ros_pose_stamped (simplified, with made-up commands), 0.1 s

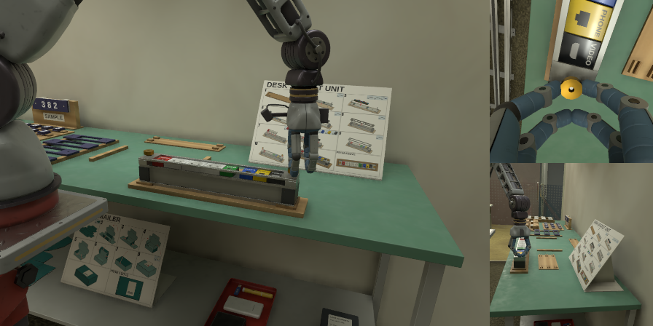R 632 -451 100, 2 -7 -100, 96 27 0, 18, tips 19 -17 146, 18 18 146, -18 6 142, -18 -5 142. Base. Camera -63 -524 322, 91 27 -30, 30 -95 4
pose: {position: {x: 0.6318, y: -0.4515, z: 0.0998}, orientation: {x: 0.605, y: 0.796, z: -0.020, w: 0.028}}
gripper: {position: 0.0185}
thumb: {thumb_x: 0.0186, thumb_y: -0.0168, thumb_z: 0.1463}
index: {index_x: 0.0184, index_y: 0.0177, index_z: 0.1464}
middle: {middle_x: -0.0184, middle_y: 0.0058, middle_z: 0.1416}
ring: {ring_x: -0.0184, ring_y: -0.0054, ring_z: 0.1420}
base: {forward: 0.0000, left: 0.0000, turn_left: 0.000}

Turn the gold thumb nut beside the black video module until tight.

pose: {position: {x: 0.6231, y: -0.4515, z: 0.0998}, orientation: {x: 0.790, y: 0.612, z: -0.027, w: 0.022}}
gripper: {position: 0.0034}
thumb: {thumb_x: 0.0186, thumb_y: 0.0016, thumb_z: 0.1384}
index: {index_x: 0.0184, index_y: -0.0083, index_z: 0.1353}
middle: {middle_x: -0.0184, middle_y: -0.0050, middle_z: 0.1360}
ring: {ring_x: -0.0184, ring_y: 0.0059, ring_z: 0.1368}
base: {forward: 0.0000, left: -0.0002, turn_left: 0.000}
